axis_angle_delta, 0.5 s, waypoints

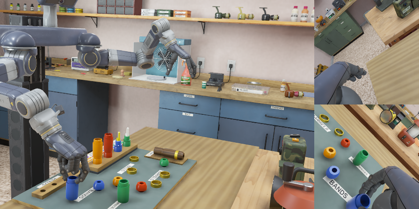R 579 -454 86, 0 0 -100, 96 27 0, 20, tips 13 28 124, 25 61 126, 7 64 125, -10 41 61, -21 40 55. L 560 274 316, -1 0 -100, -99 -17 1, 96, tips 15 12 123, 21 -106 124, 4 -106 125, -13 -107 122, -28 -104 102. Base. Camera 1200 -1142 511, -46 86 -22, 88 48 6

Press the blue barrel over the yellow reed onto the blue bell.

right position: -1.7 6.2 8.1; rotation: 0.03 -0.01 1.00 7.4; gripper: 0.5; thumb: 0.6 2.6 -0.9; index: -0.3 -1.4 -0.6; middle: -0.1 -1.2 -0.5; ring: 0.0 0.0 -0.3; little: 0.0 0.0 -0.3
left position: 0.0 0.0 0.0
base: 0.0 0.0 0.0
